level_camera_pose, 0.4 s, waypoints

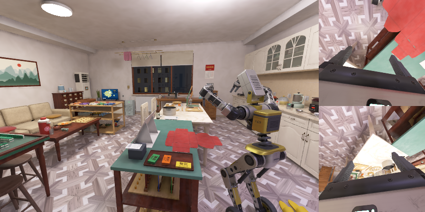R 928 133 1677, -30 86 40, -80 0 -60, 110. L 557 270 1495, 0 100 0, -95 0 -30, 110. Base. Camera 1353, 0 18 98, 100 1 0
R732533669470586540420500440110 L639568624500600500405500470110 B500500500

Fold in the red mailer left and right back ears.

L639567623500600500405500470110 B508500524
